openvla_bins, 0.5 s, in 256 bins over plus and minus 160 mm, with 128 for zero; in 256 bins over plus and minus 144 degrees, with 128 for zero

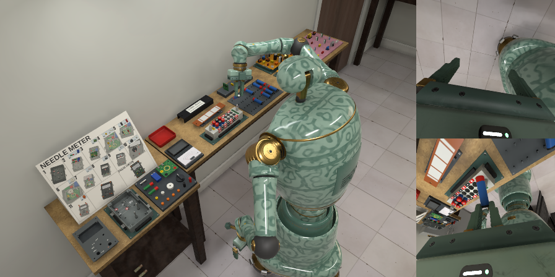R 154 -225 1645, 0 93 37, 96 -11 27, 17. L 172 519 1557, 7 70 71, 70 -54 46, 110. Base. Camera 1983, -7 -70 -71

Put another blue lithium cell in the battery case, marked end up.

91 151 99 106 142 132 26 128 128 128 128 128 128 255 128 128 128
